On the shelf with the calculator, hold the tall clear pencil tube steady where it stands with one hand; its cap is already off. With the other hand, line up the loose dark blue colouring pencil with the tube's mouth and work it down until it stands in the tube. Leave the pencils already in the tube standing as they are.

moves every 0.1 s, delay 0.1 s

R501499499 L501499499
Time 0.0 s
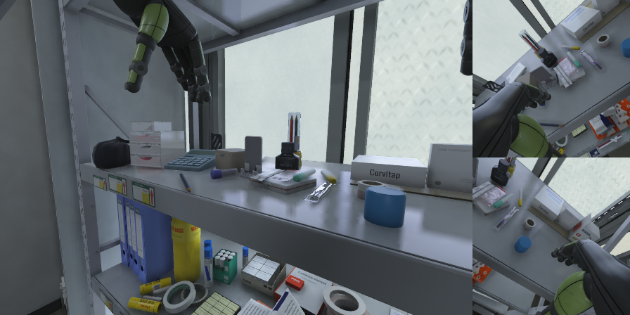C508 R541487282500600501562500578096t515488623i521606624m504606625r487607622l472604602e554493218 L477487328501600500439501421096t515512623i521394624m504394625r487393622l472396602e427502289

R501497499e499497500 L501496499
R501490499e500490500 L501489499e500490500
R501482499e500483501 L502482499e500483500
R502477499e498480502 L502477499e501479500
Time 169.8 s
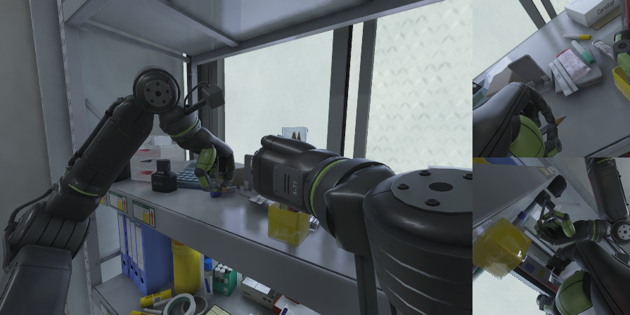C508 R522515330540490591408500540032t515523624i524569625m506570625r490543556l478542551e582506228 L492531353512599498443505418000t518465606i519446608m507456565r490458559l478459553e424544330

L508470489495494483500
L507470489495494483500e499493497
L507470489495494484500e498493496
L507470489495494484500
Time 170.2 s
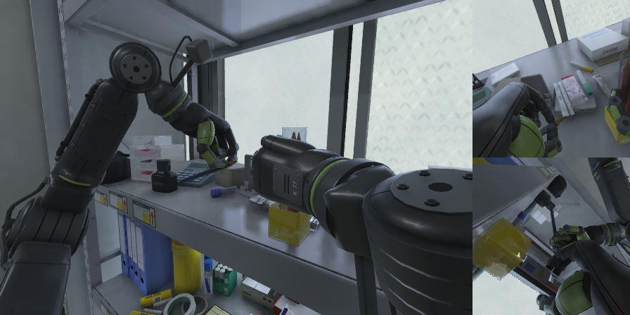C508 R522515330540490591408500540032t515523624i524569625m506570625r490543556l478542551e582506228 L496518348538592493453513413000t518465606i519446608m507456565r490458559l478459553e425541329

Rt502511498i499495499 L507471489495494483500
L508470488495494483500
L508470488494495483500
L508470489494495483500
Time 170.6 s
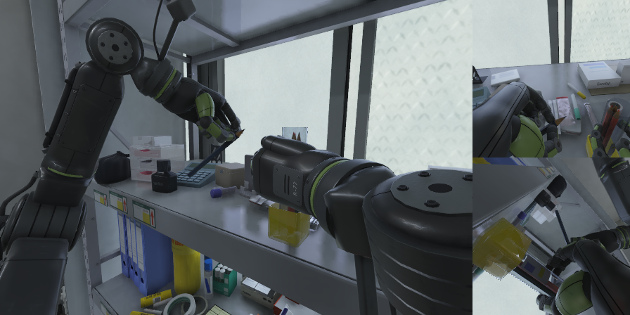C508 R522515330540490591408500540032t516523624i523569625m506570625r490543556l478542551e582506228 L500505344561579491465516408000t518465606i519446608m507456565r490458559l478459553e426538328

L508470489495494483500
L508470488495494483500
L508471488494495484500
L509471489494495484500
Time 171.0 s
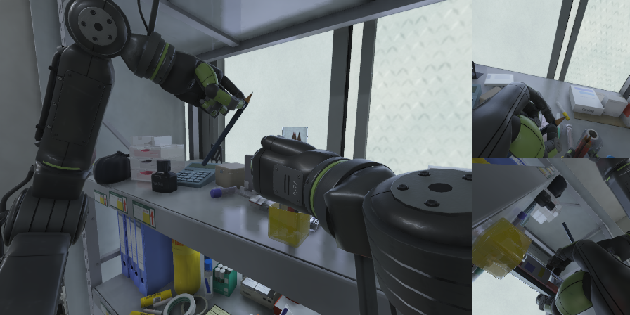C508 R522515330540490591408500540032t516523624i523569625m506570625r490543556l478542551e582506228 L504491340580560491477516404000t518465606i519446608m507456565r490458559l478459553e427535328

L510471488495495483500e502493497
L511471488495495483500
L512472488494495483500
L514474488494496482500
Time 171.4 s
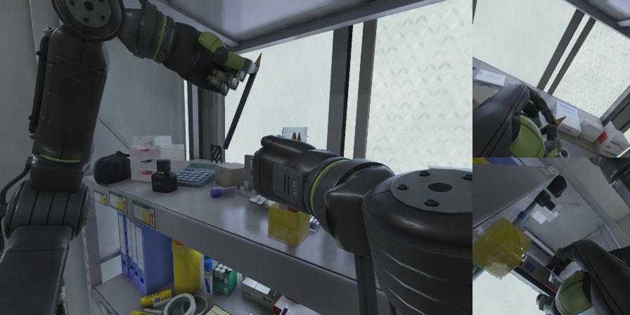C508 R522515330540490591408500540032t516523624i523569625m506570625r490543556l478542551e582506228 L509478336593537493488511401000t518465606i519446608m507456565r490458559l478459553e429532327

L516476489495496482500
L519479490495496484500
L520482490495497485500
L518486491496498487500
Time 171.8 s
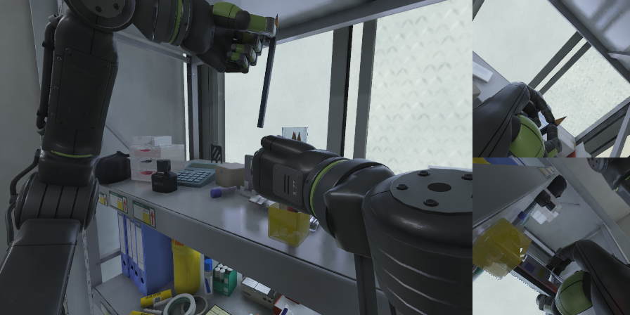C508 R522515330540490591408500540032t516523624i523569625m506570625r490543556l478542551e582506228 L516467332599511497497505400000t518465606i519446608m507456565r490458559l478459553e434528327

L514491493497499491500
L507495495499499495500
Rt500511498i500495499 L502498497500500498500
hold
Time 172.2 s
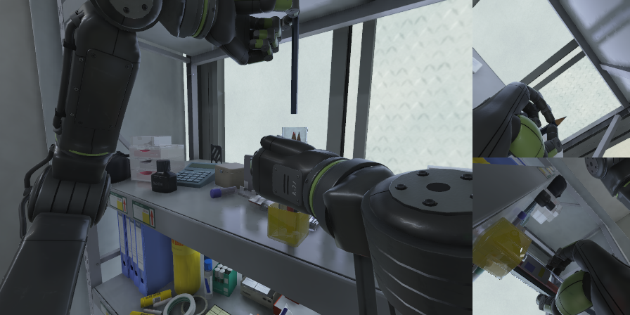C508 R522515330540490591408500540032t516523624i523569625m506570625r490543556l478542551e582506228 L522462330600497499499501400000t518465606i519446608m507456565r490458559l478459553e437527327

Li500504497r500499499
hold
L504502498499499501500
L507506499499499502500e500498498
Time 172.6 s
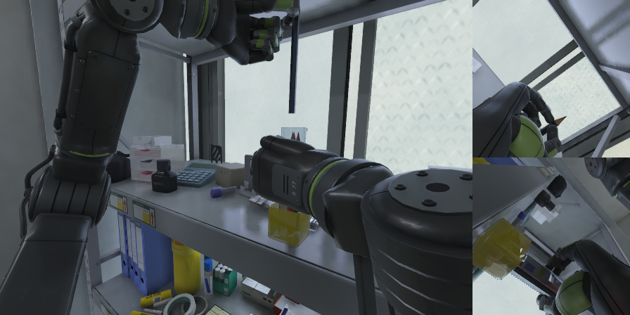C508 R522515330540490591408500540032t515523624i524569625m506570625r490543556l478542551e582506228 L522462330600496499499501400000t518465606i519447608m507456565r490458558l478459553e437527327

L506507499499499502500
L503506498
L501504498500500501500
hold
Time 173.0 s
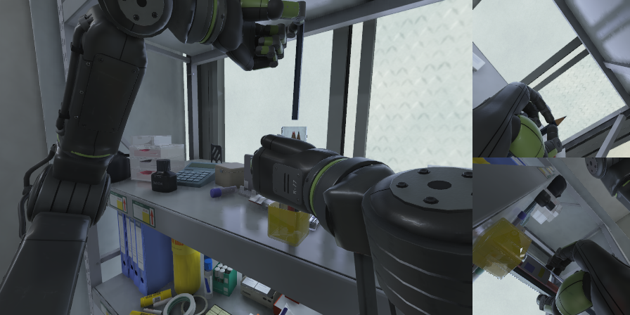C508 R522515330540490591408500540032t515523624i524569625m506570625r490543556l478542551e582506228 L524465330600499500500499400000t518465606i519447608m507456565r490458558l478459553e437527327

hold
hold
hold
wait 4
L500499497501500499500
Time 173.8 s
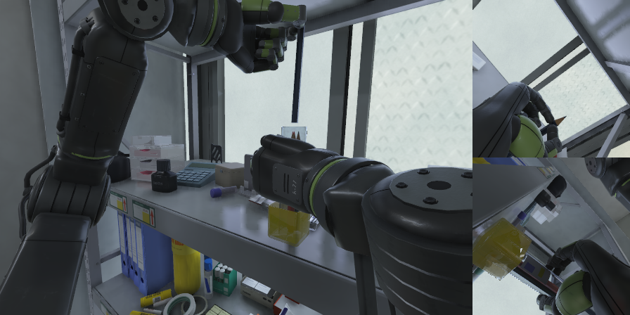C508 R522515330540490591408500540032t515523624i524569625m506570625r490543556l478542551e582506228 L524466330600499500500499400000t518465606i519447608m507456565r490458558l478459553e437527327

L500500497502500498500
L500500498502500498500
L500500498502500498500
L500499498503500498500
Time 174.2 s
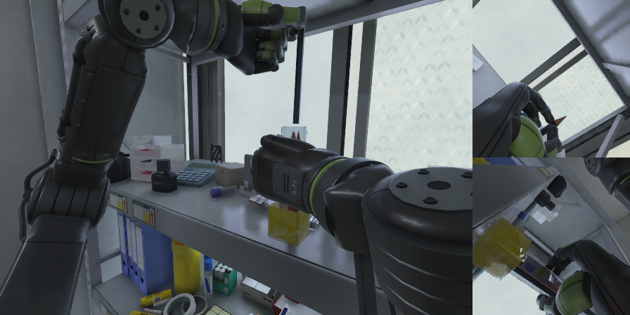C508 R522515330540490591408500540032t515523624i524569625m506570625r490543556l478542551e582506228 L524466330600497500500501400000t518465606i519447608m507456565r490458558l478459553e436528328

L500499497
L500499497501500499500
hold
hold
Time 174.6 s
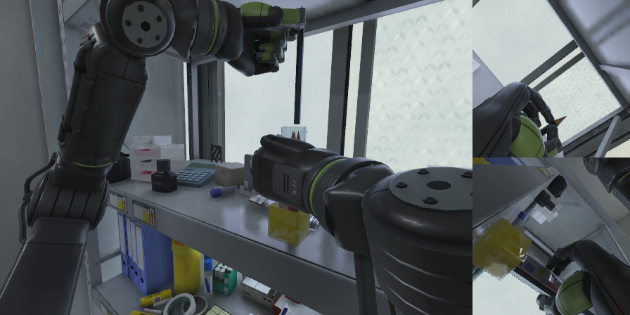C508 R522515330540490591408500540032t515523624i524569625m506570625r490543556l478542551e582506228 L524466330600495500500504400000t518465606i519447608m507456565r490458558l478459553e436529328

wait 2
L500501498
L500503498
L500504498
L500504498
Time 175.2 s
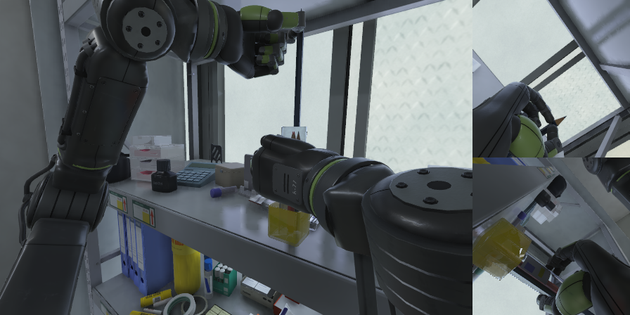C508 R522515330540490591408500540032t515523624i524569625m506570625r490543556l478542551e582506228 L524467330600495500500504400000t518465606i519447608m507456565r490458558l478459553e435530329

Rt502511498 L500504498501500500500
L500504497
L501504497
L501498498
